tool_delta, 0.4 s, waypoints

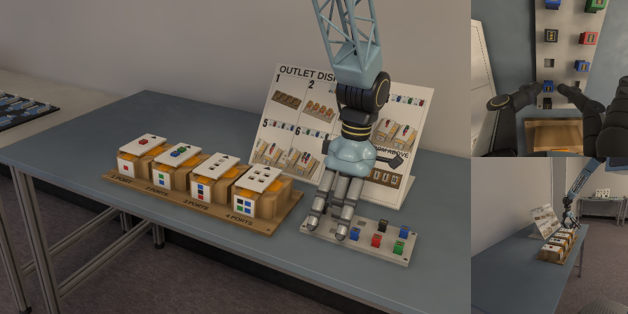R 250 539 804, -3 100 -4, -49 -5 -87, 29, tips 0 -27 176, 30 125 157, 0 25 178, -30 124 157. Camera 577, 1 46 89, 100 -1 0

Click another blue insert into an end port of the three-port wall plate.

R500499500500500500493t500504500i500500501m500496500r500500500
